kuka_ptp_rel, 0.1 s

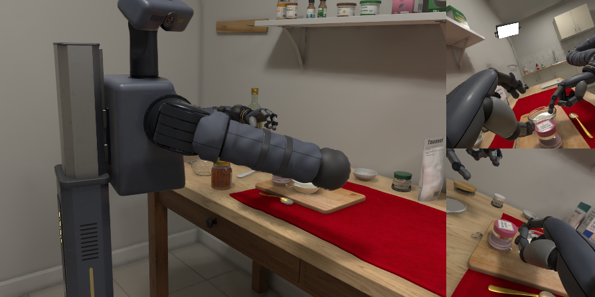R joints 74 26 -99 129 3 -83 107, 470 44 831, 40 34 -85, 89 9 45, 0, tips 33 78 94, 26 101 124, 5 41 64, -10 38 59, -22 37 55. L joints 53 56 -49 82 -24 67 112, 531 197 934, -9 -80 -59, -28 59 -76, 49, tips 15 -15 125, 24 -79 125, 6 -79 126, -10 -40 69, -21 -39 62. Torso joints 555. Base. Camera -241 -1083 1230, 42 88 -23, 91 -43 2

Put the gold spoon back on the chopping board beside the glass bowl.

R: PTP_REL {A1 1.87, A2 1.16, A3 -0.49, A4 1.73, A5 2.97, A6 -1.29, A7 -2.71}
R: SET_index({index_x 0.5, index_y 1.4, index_z -0.8})
L: SET_ring({ring_x 0.0, ring_y 0.1, ring_z -1.0})
L: SET_little({little_x 0.0, little_y 0.0, little_z -1.0})
